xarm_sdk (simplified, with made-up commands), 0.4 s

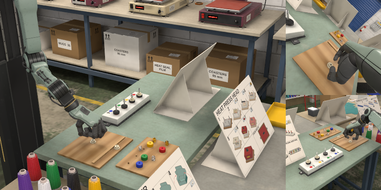R 509 -100 32, 0 0 -100, 94 34 0, 14, tips 22 33 129, 23 80 131, 8 52 89, -13 49 80. Base. Camera 1587 -1248 988, -52 74 -43, 82 57 -2
arm.set_servo_cartesian([508.8, -100.5, 32.4, -179.9, -0.3, 110.0])
arm.set_gripper_position(102)
arm.move_thumb(22.0, 33.1, 128.9)
arm.move_index(23.0, 79.8, 130.8)
arm.move_middle(8.2, 52.3, 89.4)
arm.move_ring(-13.2, 48.6, 79.6)
base.move(0.0, 0.0, 0.0)

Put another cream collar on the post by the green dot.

arm.set_servo_cartesian([508.7, -99.3, 29.9, -179.8, -0.1, 110.0])
arm.move_thumb(22.1, 32.6, 128.9)
arm.move_index(23.1, 79.3, 130.8)
arm.move_middle(8.2, 52.1, 89.4)
arm.move_ring(-13.2, 48.7, 79.0)
base.move(0.1, 0.0, 0.0)
